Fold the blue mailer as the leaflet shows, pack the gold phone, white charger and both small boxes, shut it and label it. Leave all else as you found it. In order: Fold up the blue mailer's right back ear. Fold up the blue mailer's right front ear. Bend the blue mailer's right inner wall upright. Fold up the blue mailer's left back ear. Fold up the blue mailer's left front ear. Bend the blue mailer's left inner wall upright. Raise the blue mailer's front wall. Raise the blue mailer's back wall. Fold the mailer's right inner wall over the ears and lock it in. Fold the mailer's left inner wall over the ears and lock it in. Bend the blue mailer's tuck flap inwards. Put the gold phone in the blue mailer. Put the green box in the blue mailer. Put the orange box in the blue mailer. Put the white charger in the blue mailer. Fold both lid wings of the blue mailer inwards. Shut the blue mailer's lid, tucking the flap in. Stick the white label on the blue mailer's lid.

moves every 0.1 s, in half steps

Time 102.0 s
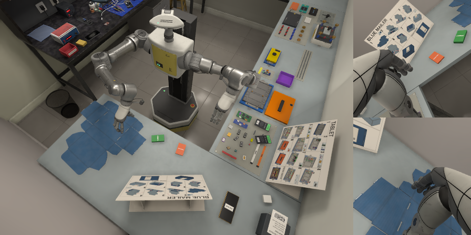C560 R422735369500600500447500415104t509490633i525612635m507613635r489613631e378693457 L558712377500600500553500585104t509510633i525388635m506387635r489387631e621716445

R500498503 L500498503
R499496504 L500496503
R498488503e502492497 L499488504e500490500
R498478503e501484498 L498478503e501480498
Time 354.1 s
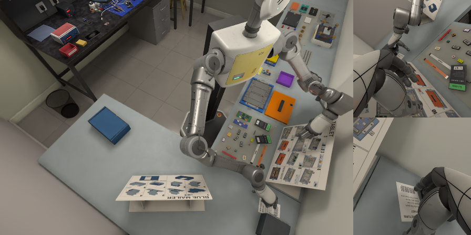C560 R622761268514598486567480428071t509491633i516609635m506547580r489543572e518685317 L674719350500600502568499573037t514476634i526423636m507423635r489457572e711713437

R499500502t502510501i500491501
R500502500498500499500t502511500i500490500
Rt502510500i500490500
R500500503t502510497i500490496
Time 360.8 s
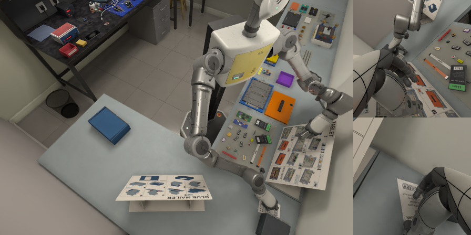C560 R624767264514598486567480428030t514517623i517581623m506547581r489543571e523690318 L674718350500600502568499573037t514476634i526423636m507423635r489457572e710713437

R505496494
Rt504523495
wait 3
R506494492t505523494
hold
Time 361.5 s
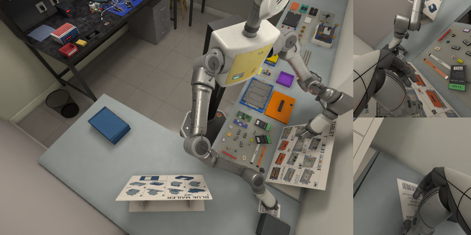C560 R624767264514598485567480428030t514518623i517581623m506547581r489543571e523690318 L674718350500600502568499573037t514476634i526423636m507423635r489457572e710713437

R505492494
hold
R505490494t505523493
hold
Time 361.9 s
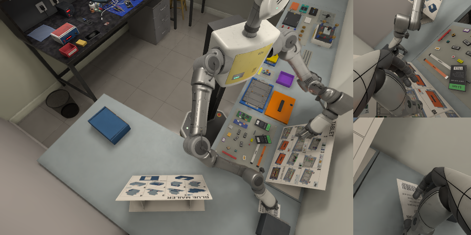C560 R623766264514598485567480428029t514519622i517581623m506547581r489543571e522690318 L674718350500600502568499573037t514476634i526423636m507423635r489457572e710713437

hold
R508494493
hold
Rt504522495
hold
Rt504521495
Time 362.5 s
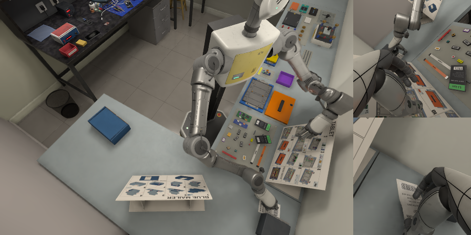C560 R623766264514598485567480428028t515519622i517581623m506547581r489543571e522690318 L674718350500600502568499573037t514476634i526423636m507423635r489457572e710713437

R508494493
R508492493
R508490493
R508490493t504521496
